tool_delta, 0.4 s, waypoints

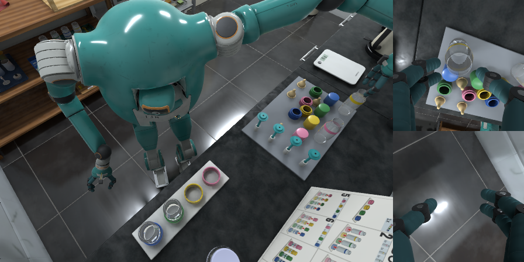R -457 1071 293, -24 86 -45, -92 -34 -17, 61, tips 0 -39 145, 12 39 146, -12 39 146. L 680 575 549, 0 100 -1, -49 -1 -87, 49, tips 0 34 146, 12 -33 147, -12 -32 147. Base. Camera 1536, 3 86 51, 100 -3 0

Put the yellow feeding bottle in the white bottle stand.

R500500500500500500499t500500500i500500500m500500500 L501502532500500500501t500501500i500500500m500500500 B500500500
